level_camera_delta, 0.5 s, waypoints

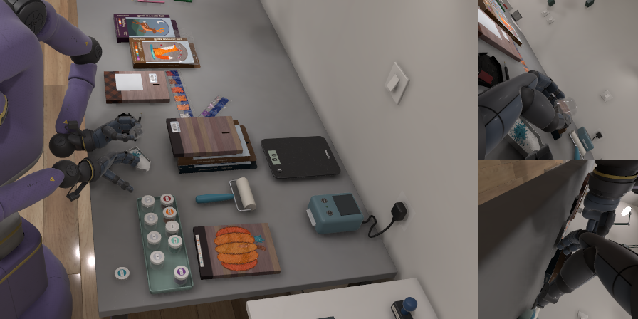R -127 1118 1042, 91 41 3, -2 -2 100, 83, tips 17 -11 104, 26 92 107, 7 92 107. L -135 1053 1142, 91 -21 -36, -37 -1 -93, 26, tips 17 -18 106, 26 -59 107, 7 -59 107. Camera 1144, 11 69 71, 99 -15 0

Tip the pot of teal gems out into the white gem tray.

R500501500499500500500t500500500i500500499m500500500 L502505500495495512485t502492499i500505498m500503499
